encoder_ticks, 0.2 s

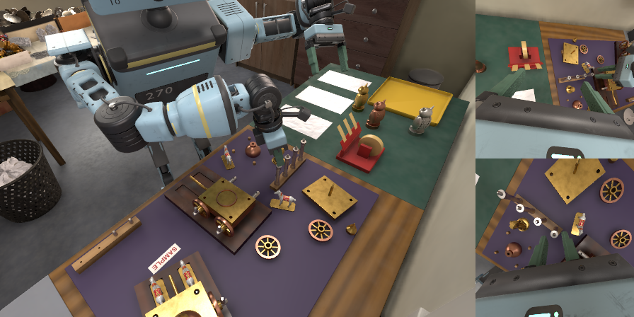R joints 120 -4 -81 69 84 -83 5, 544 131 903, 10 23 -97, 93 -37 0, 28. L joints 16 83 49 132 -90 80 -140, 439 391 1047, 64 -17 -75, -6 -98 18, 110. Torso joints 339. Base. Camera 929 -213 1399, -62 35 -70, 52 86 -3
3411,2005,1127,2838,3000,1100,2101,28,2226,2998,2600,3545,1022,2962,454,110,339,0,0,2048

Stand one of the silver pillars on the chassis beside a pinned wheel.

3407,2002,1127,2837,2996,1107,2102,28,2226,2997,2600,3545,1023,2962,453,110,339,0,0,2048
